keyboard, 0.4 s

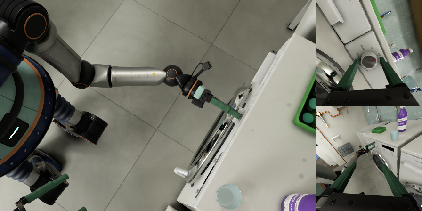R -196 773 -8, 75 36 56, 42 39 -82, 80. L 241 949 229, 84 1 -54, -19 -93 -31, 64. Camera 1726, 0 97 26, 100 0 0

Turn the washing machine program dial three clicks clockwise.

L> d2 s2 x28
